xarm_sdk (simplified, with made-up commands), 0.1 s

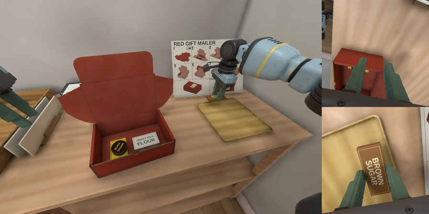R 639 -411 922, 0 1 -100, 99 -12 0, 35. L 519 247 1042, 3 -25 -97, 100 8 1, 30. Base. Head -14 39. Camera 217 -21 1258, 75 -19 -63, -25 -97 0
right.set_servo_cartesian([638.5, -411.0, 921.8, 179.8, -0.4, 83.0])
right.set_gripper_position(268)
left.set_servo_cartesian([519.3, 247.3, 1042.2, 179.6, 14.6, 94.5])
left.set_gripper_position(229)
base.move(0.0, 0.0, 0.0)
head.move(-14.4, 39.1)

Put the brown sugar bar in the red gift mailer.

right.set_servo_cartesian([609.6, -367.6, 941.1, 179.9, -0.4, 84.7])
right.set_gripper_position(250)
left.set_servo_cartesian([519.1, 247.5, 1042.5, 179.6, 14.6, 94.5])
base.move(-0.1, 0.1, 0.0)
